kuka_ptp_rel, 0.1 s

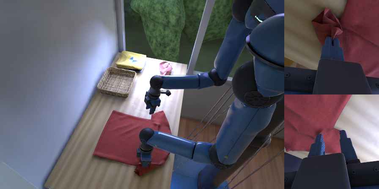R joints -23 -6 100 2 -87 -20, 389 -76 120, 8 7 -99, 68 -73 0, 33. L joints -8 -12 90 -10 -83 27, 328 218 43, -5 18 -98, 29 -94 -19, 2. Torso joints 842. Base. Camera 256 602 1036, 18 -64 -75, -95 -30 3

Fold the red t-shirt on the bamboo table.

L: PTP_REL {A1 1.51, A2 -0.57, A3 1.58, A4 0.87, A5 -0.88, A6 1.18}
L: GRIP(0.0)
